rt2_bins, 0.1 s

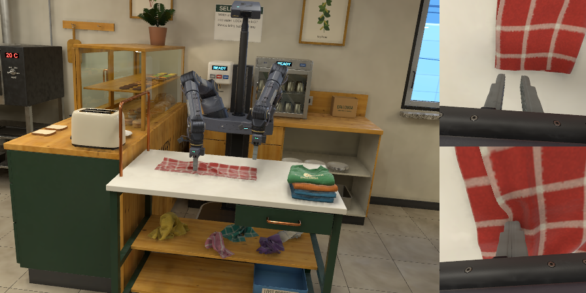R 607 -163 794, 1 0 -100, -100 2 -1, 0. L 618 141 892, 5 -4 -100, -100 2 -5, 22. Base. Camera 2503 169 1452, -96 -11 -27, -13 99 6

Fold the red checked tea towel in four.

0 128 128 128 128 128 128 245 128 128 128 128 128 128 204 128 128 128
